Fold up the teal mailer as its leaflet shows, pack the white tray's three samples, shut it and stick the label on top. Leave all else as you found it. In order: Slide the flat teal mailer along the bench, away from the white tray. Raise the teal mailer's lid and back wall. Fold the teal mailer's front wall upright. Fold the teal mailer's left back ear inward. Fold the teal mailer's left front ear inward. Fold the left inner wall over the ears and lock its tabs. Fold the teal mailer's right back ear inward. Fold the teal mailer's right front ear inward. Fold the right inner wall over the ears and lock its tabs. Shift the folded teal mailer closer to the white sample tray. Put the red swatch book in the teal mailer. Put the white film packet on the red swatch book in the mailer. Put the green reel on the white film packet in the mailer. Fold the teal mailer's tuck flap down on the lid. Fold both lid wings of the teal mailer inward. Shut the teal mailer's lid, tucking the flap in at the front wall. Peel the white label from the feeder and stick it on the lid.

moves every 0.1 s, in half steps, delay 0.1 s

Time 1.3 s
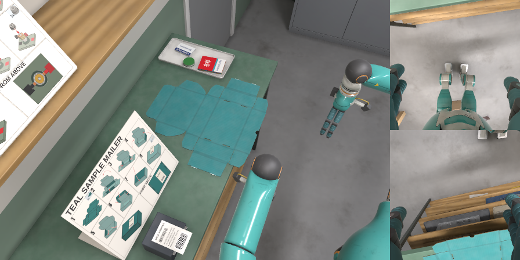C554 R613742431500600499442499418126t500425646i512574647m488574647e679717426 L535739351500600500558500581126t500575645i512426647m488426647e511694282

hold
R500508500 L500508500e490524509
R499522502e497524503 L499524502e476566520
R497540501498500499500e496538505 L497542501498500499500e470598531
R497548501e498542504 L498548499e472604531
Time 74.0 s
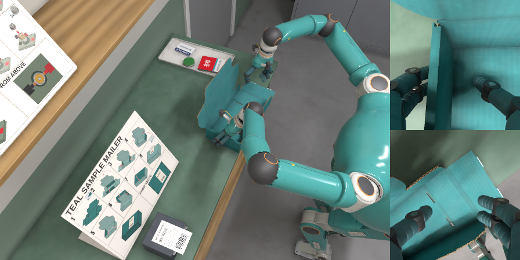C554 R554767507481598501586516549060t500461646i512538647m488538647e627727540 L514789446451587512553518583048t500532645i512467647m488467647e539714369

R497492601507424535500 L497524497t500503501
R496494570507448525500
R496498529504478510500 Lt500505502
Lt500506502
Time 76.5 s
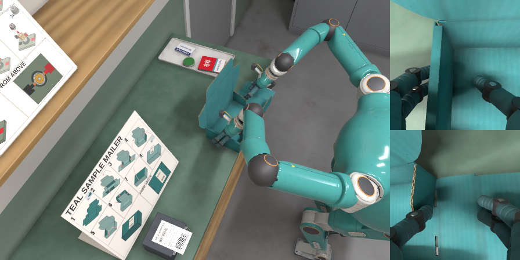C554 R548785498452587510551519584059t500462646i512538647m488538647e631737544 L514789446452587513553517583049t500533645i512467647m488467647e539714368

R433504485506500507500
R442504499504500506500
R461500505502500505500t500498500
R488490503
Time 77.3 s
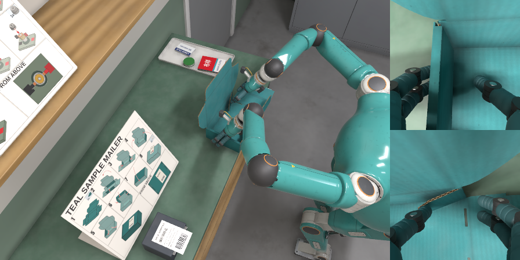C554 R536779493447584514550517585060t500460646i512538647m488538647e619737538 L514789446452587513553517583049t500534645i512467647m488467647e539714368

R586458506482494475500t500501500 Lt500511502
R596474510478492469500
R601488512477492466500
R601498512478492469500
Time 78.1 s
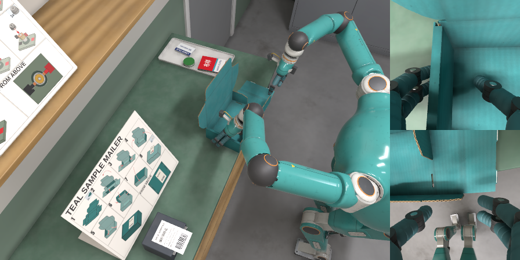C554 R576770495478597489550520584060t500461646i512538647m488538647e646730547 L514789446452587514553516583049t500534645i512467647m488467647e539714368

R526560511494498489500
R496568514e507512503 Lt500510502
R472558521e490516502
R448536535501500503500e478514500
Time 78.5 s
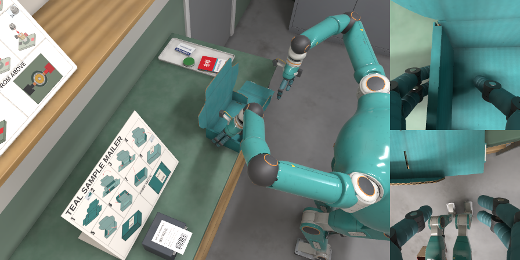C554 R583781496486598484550521584060t500461646i512538647m488538647e653732548 L514789446452587514553516583049t500533645i512467647m488467647e539714368

R433520539502502505500e470516498 Le500500515
R425510529501502509500e462516497 Lt500510502
R421510512500502511500
R423508491500504511500
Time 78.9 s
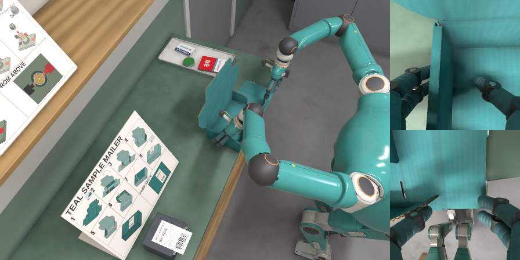C554 R571786503483597485550522584060t500461646i512538647m488538647e647736548 L514789446452586513553517583049t500533645i512467647m488467647e539714368

R428506470500504511500
R439504450501502509500 Lt500509502
R457502436499500502500
R481500427497500497500t500499500
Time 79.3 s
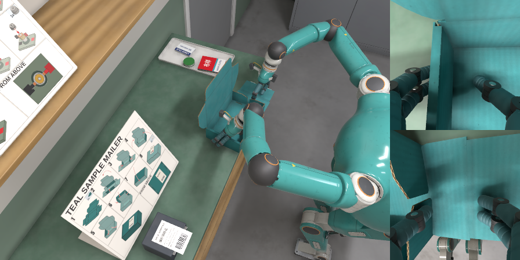C554 R555787495475596485550526583059t500461646i512538647m488538647e631739544 L514789446452587513553517583049t500533645i512467647m488467647e539714368

R503498427495498491500
R518498436494496489500e471492488
R524498454494496489500
R514502478494498493500
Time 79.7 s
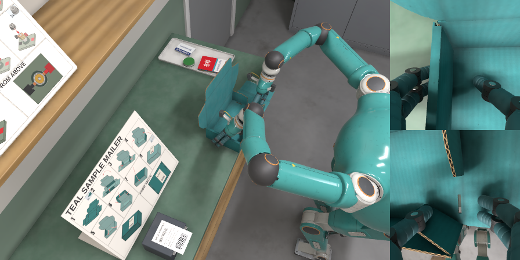C554 R557787481482597481550525583059t500461646i512538647m488538647e624739541 L514789446452587514553517583049t500533645i512467647m488467647e539714368

R502502494 Lt500509501
hold
Rt500499500
hold
hold
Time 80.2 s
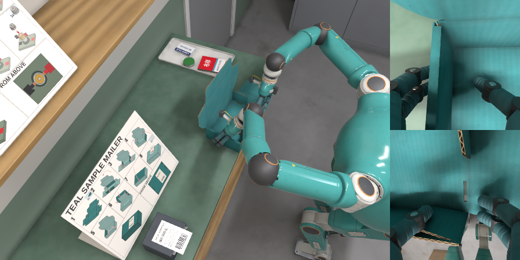C554 R558787479484596479550526582059t500461646i512538647m488538647e624739541 L514789446452587513553517583049t500533645i512467647m488467647e539714368

R488472512t500501500i500499500m500499500
R481442525t500508499i500494499m500494499
R493428538493500506500t500515497i500489498m500489498
R515432547486502513500t500520495i500485497m500485497 Lt500509502
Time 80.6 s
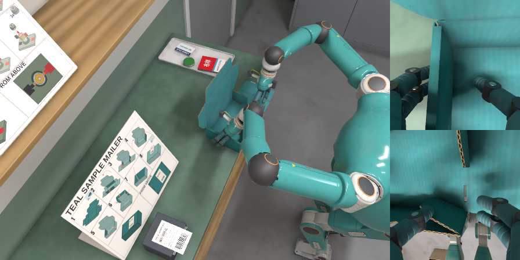C554 R556779482483596479550527582053t500465645i512535646m488535646e624737540 L514789446452587513553517583049t500533645i512467647m488467647e539714368

R547444559475504524500t500496501i500503501m500503501
R570458566468504530500
R580486573464504533500i500509502
R580512573463504532500m500504500
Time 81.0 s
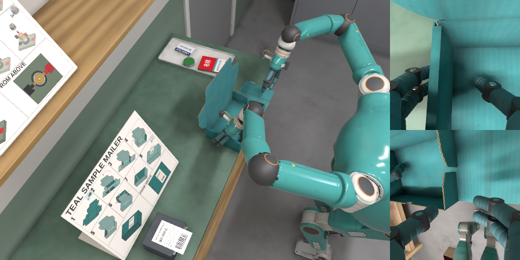C554 R567767495465586461545551573049t500467645i512533647m488533647e648735548 L514789446452587513553517583049t500533645i512467647m488467647e539714368

R576530571466504529500
R564538568471506527500e632442454
R540530549481506520500e577468467
R513512521
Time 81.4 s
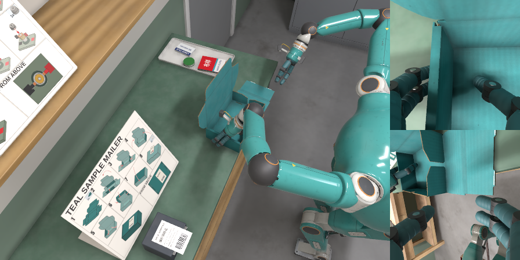C554 R582773509447565446535575556054t500464646i512535647m488535646e685725543 L514789446452586514553517583049t500533645i512467647m488467647e539714368

hold
Lt500509503
R497504501
R490530504
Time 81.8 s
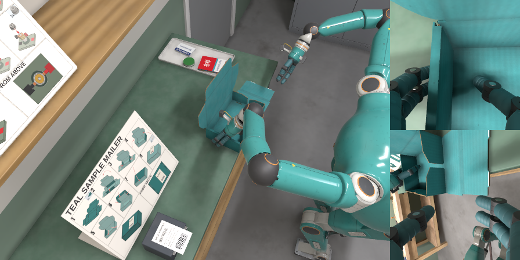C554 R582774510446563445533577555054t500464646i512535647m488535646e688724542 L514789446452587514553516583048t500533646i512467647m488467647e539714368

R479564504500498500500
R471582501
R468580498500498500500 Lt500510501
R468552482
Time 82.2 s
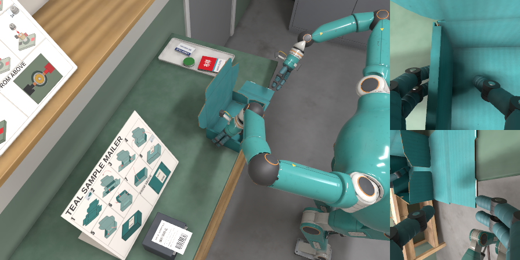C554 R578787510447563444532577555054t500464646i512535647m488535646e683728545 L514789446452587514553516583048t500533646i512467647m488467647e539714368

R471518466
R476478468498500499500
R484448482497500501500
R485434494495500502500
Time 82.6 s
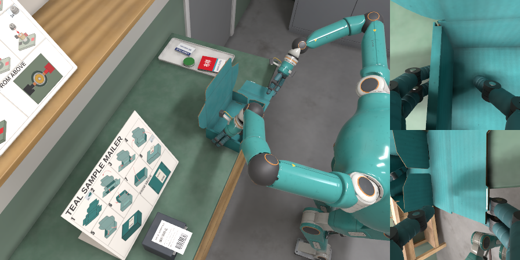C554 R573788504447563443532577555054t500464646i512536647m488535646e676732547 L514789446452587514553516583049t500533645i512467647m488467647e539714368

R483432495492500503500
R471438492489498506500
R458442491483496508500
R449448492481496509500
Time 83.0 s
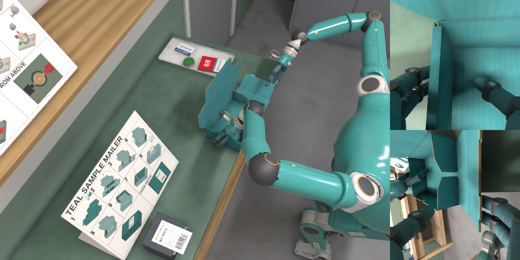C554 R569774502445557439529582550055t500464646i512536647m488536646e675731547 L514789446452586513553517583049t500533645i512467647m488467647e539714368

R447450493478496510500i500498499
R443456491475496513500m500498500
R439466490470498515500
R436474486466498518500e448532506
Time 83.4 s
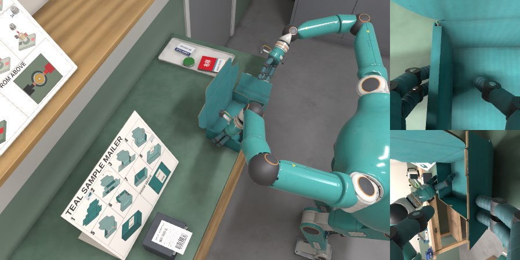C554 R556762500443538427519592533055t500464646i512535646m488537646e664738550 L514789446452586513553517583049t500533645i512467647m488467647e539714368

R435478485465498520500i500500501e446542505
R431488484463500521500i500501501m500497501
R430500481460500522500 Lt500509501
R449522492468502519500m500498500
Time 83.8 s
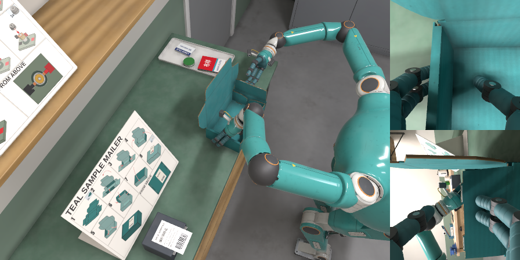C554 R542758496440508420504600507054t500464646i512535647m488535647e651750550 L514789446452586513553517583049t500533645i512467647m488467647e539714368

R474544504479502513500
R491558511488502508500
R497564512494504504500i500501500m500504501
R497554507506506496500m500506501
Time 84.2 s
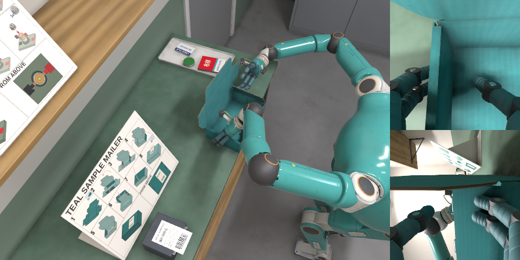C554 R539768498438495421497600496049t500464646i512531646m488528646e649762549 L514789446452586513553517583048t500533645i512467647m488467647e539714368

R494540498520510489500i500506501m500509502
R490526487534514482500i500509501m500514502 Lt500510502
R489518480543516475500i500512502m500518503
R488512477545516476500i500513502m500523504
